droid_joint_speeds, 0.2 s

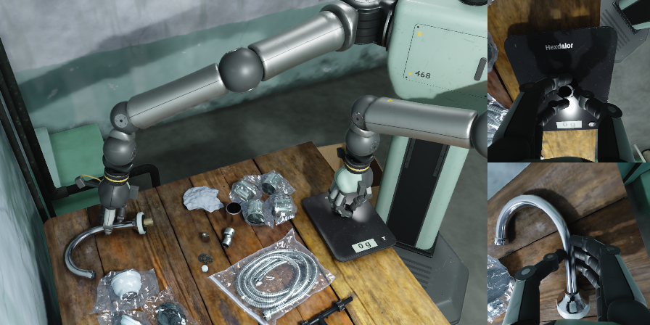R joints 90 28 128 40 51 13 -14, 624 -677 26, 28 -13 -95, -87 -44 -20, 11, tips 0 -14 144, 23 11 146, 0 15 146, -23 12 147. L joints 94 -14 -108 100 -70 0 150, 326 -141 45, 0 -1 -100, -59 81 -1, 22, tips 0 15 144, 23 -4 143, 0 -25 148, -23 -4 142. Torso joints 681. Camera 1275 13 1111, -65 -31 -70, -42 91 -1

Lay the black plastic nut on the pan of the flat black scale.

[0.00, 0.00, 0.00, 0.00, 0.00, 0.00, 0.00, 1.00, 0.000, 0.000, 0.000, 0.000, 0.000, 0.000, 0.000, 0.000, 0.000, 0.000, 0.000, 0.000, -0.04, 0.00, -0.04, -0.03, 0.03, -0.03, -0.03, 0.94, 0.000, 0.000, 0.000, 0.000, 0.000, 0.000, 0.000, 0.000, 0.000, 0.000, 0.000, 0.000, 0.000]
